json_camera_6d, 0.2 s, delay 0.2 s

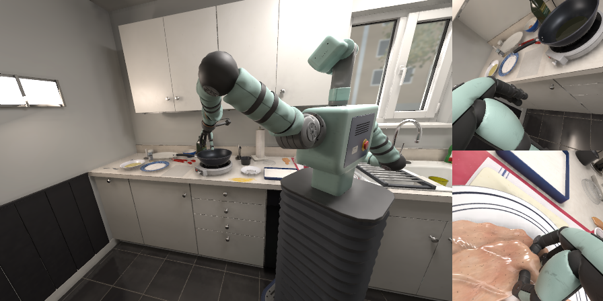R 741 176 1129, 21 96 16, -80 7 59, 0, tips 15 32 89, 19 43 89, 5 38 53. L -93 -15 768, 5 96 28, 57 20 -80, 81, tips 13 10 103, 18 -89 104, 3 -89 105. Base. Camera 527, -5 -96 -28
{"right": {"position": [0.741, 0.176, 1.129], "rotation": [-0.561, 0.256, -0.788, -0.801, 0.073, 0.594], "gripper": 0.000, "thumb": [0.015, 0.032, 0.089], "index": [0.019, 0.043, 0.089], "middle": [0.005, 0.038, 0.053]}, "left": {"position": [-0.093, -0.015, 0.768], "rotation": [0.821, -0.193, 0.537, 0.569, 0.203, -0.797], "gripper": 0.081, "thumb": [0.013, 0.010, 0.103], "index": [0.018, -0.089, 0.104], "middle": [0.003, -0.089, 0.105]}, "base": [0.000, 0.000, 0.000]}

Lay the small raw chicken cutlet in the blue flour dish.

{"right": {"position": [0.741, 0.164, 1.125], "rotation": [-0.561, 0.255, -0.788, -0.801, 0.074, 0.594], "gripper": 0.000, "thumb": [0.016, 0.042, 0.084], "index": [0.018, 0.034, 0.084], "middle": [0.005, 0.038, 0.052]}, "left": {"position": [-0.093, -0.015, 0.768], "rotation": [0.821, -0.192, 0.538, 0.569, 0.203, -0.797], "gripper": 0.081, "thumb": [0.013, 0.010, 0.103], "index": [0.018, -0.089, 0.104], "middle": [0.003, -0.089, 0.105]}, "base": [0.000, 0.000, 0.000]}
